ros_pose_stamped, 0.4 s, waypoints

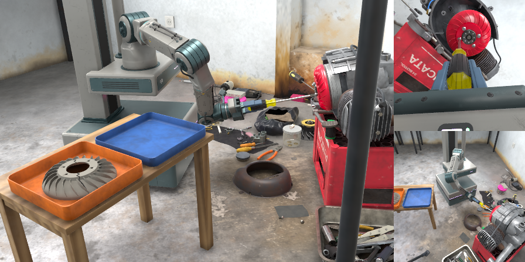R 561 -15 334, 97 13 18, -6 -62 78, 31. Base. Camera 746 -1589 952, -25 87 -42, 97 25 -6
pose: {position: {x: 0.5614, y: -0.0149, z: 0.3336}, orientation: {x: 0.554, y: 0.320, z: 0.710, w: 0.293}}
gripper: {position: 0.0308}
base: {forward: 0.0000, left: 0.0000, turn_left: 0.000}

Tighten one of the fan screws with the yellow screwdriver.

pose: {position: {x: 0.5627, y: -0.0185, z: 0.3359}, orientation: {x: 0.555, y: 0.316, z: 0.711, w: 0.294}}
gripper: {position: 0.0211}
